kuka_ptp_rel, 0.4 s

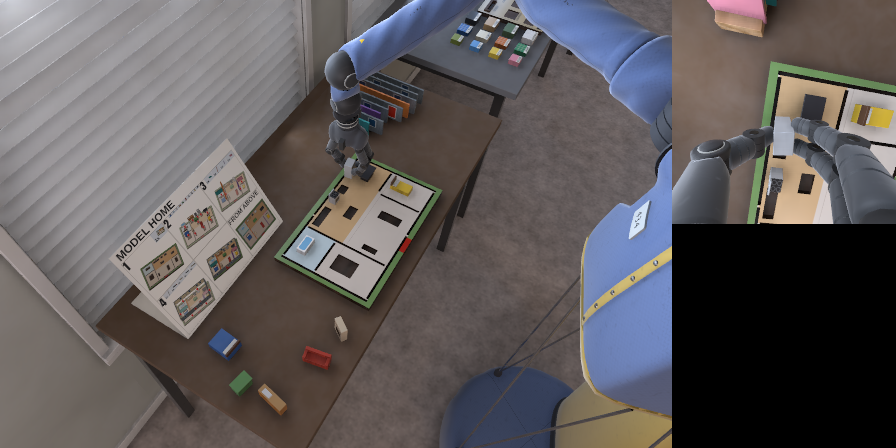R joints 92 50 -115 94 -72 -1 -37, 748 -430 81, -5 -7 -100, -98 17 4, 18, tips 0 -22 176, 15 18 178, -15 19 178. Torso joints 807. Base. Camera 526 592 1285, 14 -55 -82, -97 -26 1

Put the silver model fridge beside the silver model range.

PTP_REL {A1 -0.89, A2 -3.87, A3 1.30, A4 -0.18, A5 -1.11, A6 0.14, A7 9.47}
GRIP(2.7)
